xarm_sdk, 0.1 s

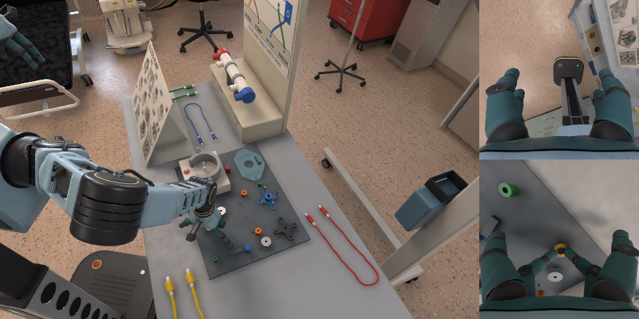R 130 -516 28, 0 0 -100, 22 98 0, 112, tips 19 -82 123, 19 83 123, -19 16 131, -19 -10 129. L 446 137 356, 0 0 -100, 0 -100 0, 112, tips 19 66 131, 19 -66 131, -19 -66 131, -19 66 131. Base. Camera -233 -677 848, 62 10 -78, 16 -99 0
right.set_servo_cartesian([130.3, -516.5, 28.3, 179.9, 0.0, 167.2])
right.set_gripper_position(850)
right.move_thumb(18.6, -82.4, 122.7)
right.move_index(18.6, 82.5, 122.7)
right.move_middle(-18.6, 16.1, 130.8)
right.move_ring(-18.6, -10.3, 128.7)
left.set_servo_cartesian([446.1, 137.5, 356.2, -179.9, 0.1, 0.0])
left.set_gripper_position(850)
left.move_thumb(18.6, 66.1, 131.0)
left.move_index(18.6, -66.1, 131.0)
left.move_middle(-18.6, -66.1, 131.0)
left.move_ring(-18.6, 66.1, 131.0)
base.move(0.0, 0.0, 0.0)

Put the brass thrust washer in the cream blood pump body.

right.set_servo_cartesian([130.0, -516.5, 40.1, 179.9, 0.0, 167.2])
right.move_thumb(18.6, -82.2, 123.0)
right.move_index(18.6, 82.8, 122.9)
right.move_middle(-18.6, 5.9, 127.1)
right.move_ring(-18.6, 0.9, 123.4)
left.set_servo_cartesian([445.8, 137.7, 356.3, -180.0, 0.0, 0.0])
